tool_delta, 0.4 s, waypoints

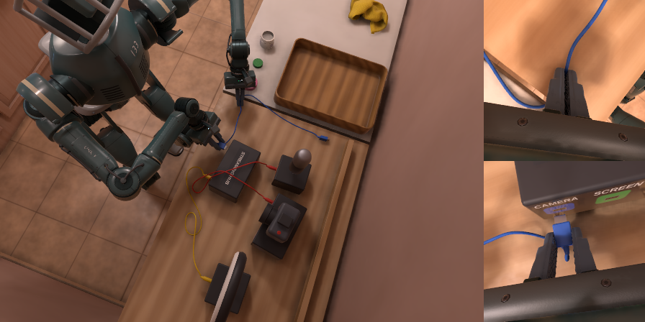R -20 1125 451, 49 84 -25, -44 -1 -90, 20. L 55 1143 631, 6 87 -49, -99 0 -12, 3. Base. Camera 1171, 5 94 33, 100 -5 0

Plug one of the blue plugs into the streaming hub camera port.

R504500502500490499480 L500500500500500500497 B500500500
